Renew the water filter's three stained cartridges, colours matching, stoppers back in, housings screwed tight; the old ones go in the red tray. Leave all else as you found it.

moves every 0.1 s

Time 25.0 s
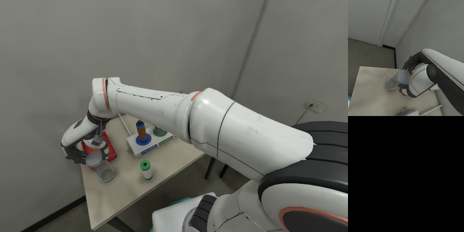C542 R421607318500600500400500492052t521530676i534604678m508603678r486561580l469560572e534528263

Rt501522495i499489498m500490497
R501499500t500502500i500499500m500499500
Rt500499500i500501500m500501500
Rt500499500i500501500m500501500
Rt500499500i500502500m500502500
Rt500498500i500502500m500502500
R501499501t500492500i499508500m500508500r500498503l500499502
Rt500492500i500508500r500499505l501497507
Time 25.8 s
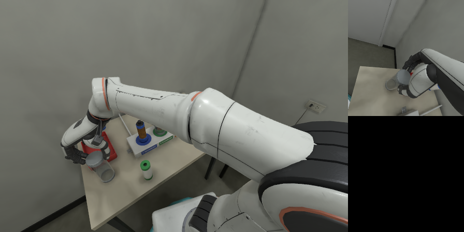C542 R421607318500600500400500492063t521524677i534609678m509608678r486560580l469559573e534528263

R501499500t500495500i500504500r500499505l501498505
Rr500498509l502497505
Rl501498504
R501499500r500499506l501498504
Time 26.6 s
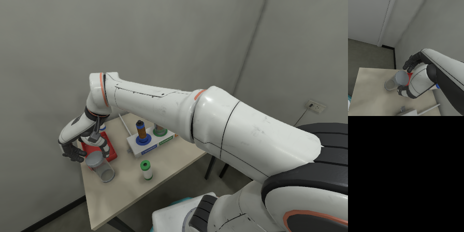C542 R421602318500600500400500495064t521523677i534609678m508608678r486557594l469555584e535528262

R499488503500515500500t500504500i500496500
R498493506500517500500t501500500i500499500m500499500
R497494508501517500500t501508499i500495499m500495499r500500498l501501499
R496495510501517500500t500502500i500499500m500499500r500500501l501500500
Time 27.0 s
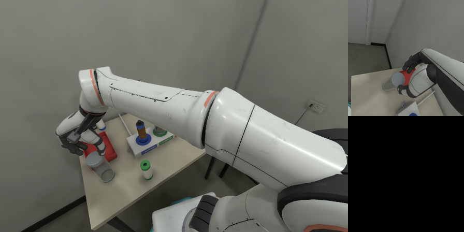C542 R420598320501600499401501516058t522526677i534606678m508605678r486557594l470555584e538529261

R495495512501517500500t500506499i500496499m500497499r500500499
R494496515501518501500t499498500i500502500m500502500r500500501l500500501
R492496516501518501500
R491497518501517500500
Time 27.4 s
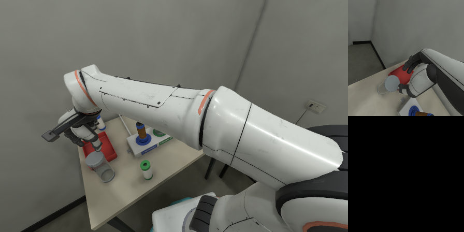C542 R417596326500600500410500544053t521529676i534604678m508604677r486557594l470555585e537529262

R491498520501517500500
R491499521500518500500
R490499522500518500500
R489500524501517500500
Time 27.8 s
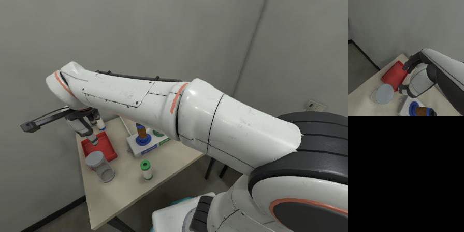C542 R412596335500600499425501567055t521528676i534605678m508605677r486557594l470555585e530528267

R489500524501517500500
R489501525500517501500
R489501526499518502500
R489501526499517503500
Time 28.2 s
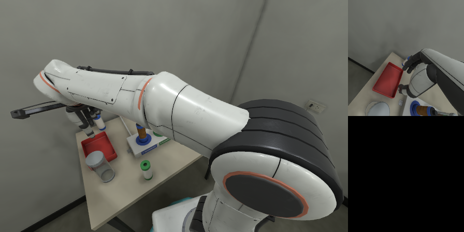C542 R407596346498600498445501584055t521528676i534605678m508605677r486557594l470555585e521528272

R489501526500517503500
R489502526500517503500
R489502526499517503500
R489502526500517503500
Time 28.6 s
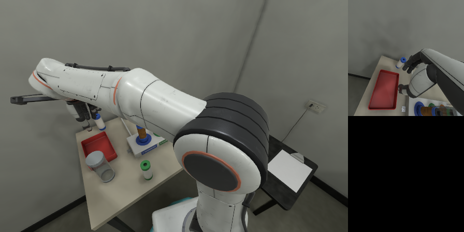C542 R401597358493600497469501595055t521528676i534605678m508605677r486557594l470555585e511529278

R489502525500517503500
R489502524500517503500
R490503524501518502500
R490503523501517502500
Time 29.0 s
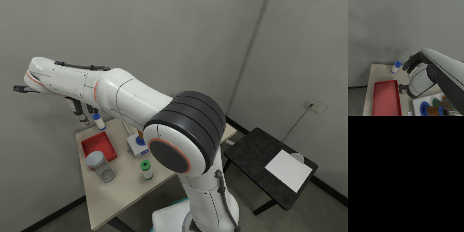C542 R396598369488599499495501600055t521528676i534605678m508605677r486557594l470555585e500533285

R490503522501517503500
R491504521501517503500
R491505519501517503500
R492504518501517503500
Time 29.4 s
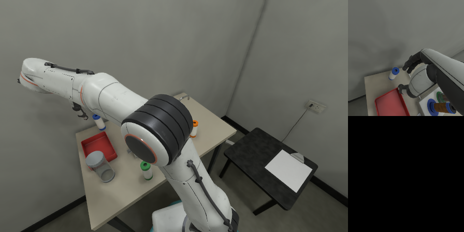C542 R392600377485599502518501598055t521528676i534605678m508605677r486557594l470555585e489539291

R492504516501517503500
R493505515502517503500
R494506513502517503500
R495505511502516502500
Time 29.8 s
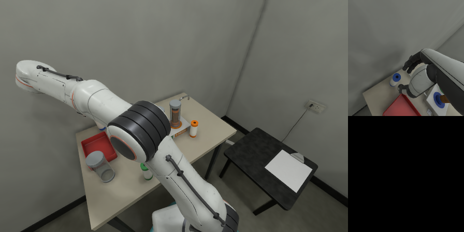C542 R388603386481598509546501589055t521528676i534605678m508605677r486557594l470555585e479547297

R496505508502514502500
R497505506501511502500
R498504504501508501500
R499505504
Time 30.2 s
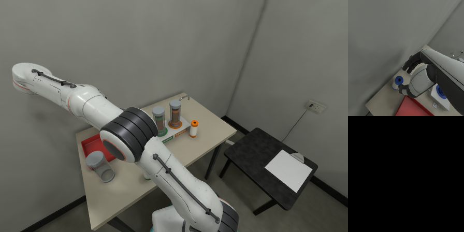C542 R386605389480597514560501580055t521528676i534605678m508605677r486557594l470555585e472553300

R499506504500501500500
R499506504
R500505502
R501503500
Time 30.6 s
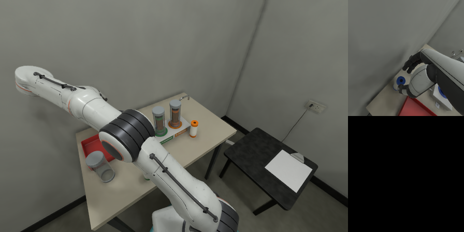C542 R385608391481597515562500578055t521528676i534605678m508605677r486557594l470555585e470555302

hold
R501500499
hold
hold
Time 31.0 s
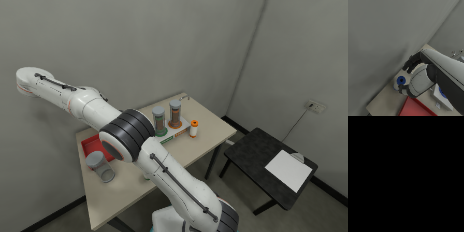C542 R385609391481597515562500578055t521528676i534605678m508605677r486557594l470555585e470555302

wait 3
R502498499
hold
R501498499
hold
hold
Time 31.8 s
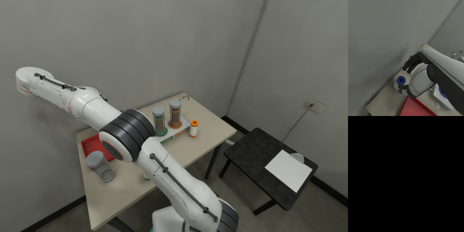C542 R385609391481597515562500578055t521528676i534605678m508605677r486557594l470555585e470555301

R501509500
R501519500
R501522500
R501518500
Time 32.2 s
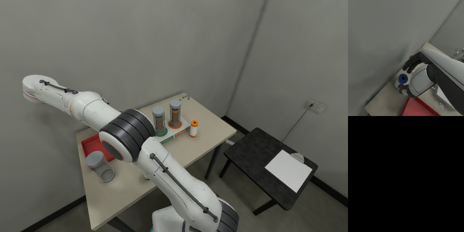C542 R385615391481597515562500578055t521528676i534605678m508605677r486557594l470555585e471555301

R501513499
R502509499
R502504499
hold
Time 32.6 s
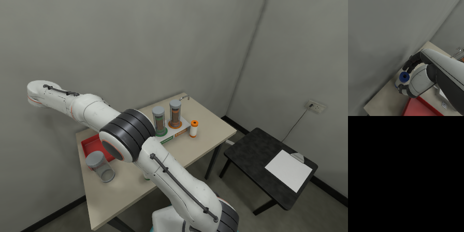C542 R385620391481597515562500578055t521528676i534605678m508605677r486557594l470555585e471555301

hold
Rt500505500i500496500m500496500
hold
Ri500496500m500496500
Rt500503500i500496500m501496500
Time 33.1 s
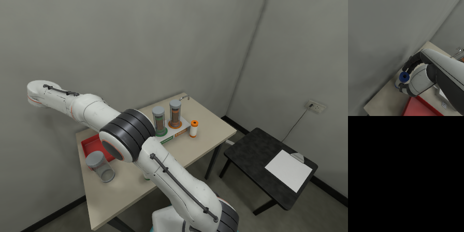C542 R385620391481597515562500578046t521533676i534601678m508601677r486557594l470555585e471555301

Rt500503500i500496500m501496500
Rt500503500i500496500m500496500
Rt500503500i500496500m500496500
Rt500503500i500496500m500496500
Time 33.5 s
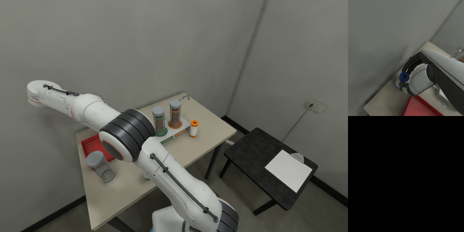C542 R385620391481597515562500578037t521537676i534595678m509595678r486557594l470555585e471555301

Rt500503500i500496500m500496500
Rt500499500i500496500m500496500
Rt500503500i500499500m500499500r500500499
Rt501511498i499497499m500497499r500500496l501501497
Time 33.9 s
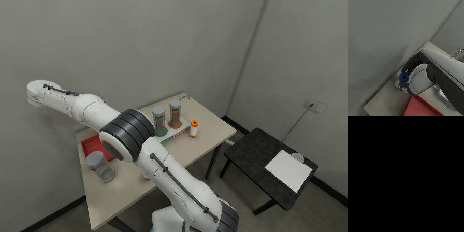C542 R385620391481597515562500578035t521537677i534593678m509593678r486557593l470555584e471555301

Rt501518495i499495498m499495497l501501496
Rt501517496i499493498m499493497r500500496
R503495499t501517496i499491498m500491497r500500496l501501496
R506488499i499490498r500500496
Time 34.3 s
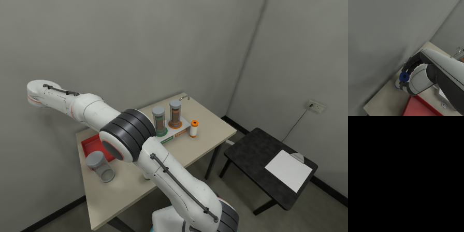C542 R386619391481597515562500578032t522539676i534593678m509592677r486557588l470557579e471555301

R516483498t501516496r500501496l500501497
R529484495t501514497i499492498m499493498r500501496l500501497
R539487492t501516496r500501496l500501497
R541493490t501517496i499491498m499492497r499501496l500501497
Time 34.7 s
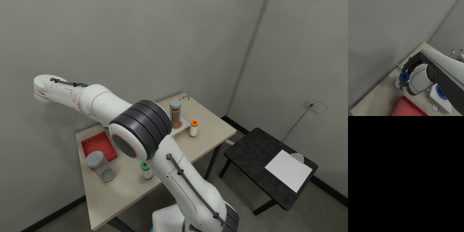C542 R398614389480597515562500579032t522539676i534593678m509592678r486558583l470558575e480546297

R535499490m500492497l500501497
R527502491r499502498
R518503493
R512505495
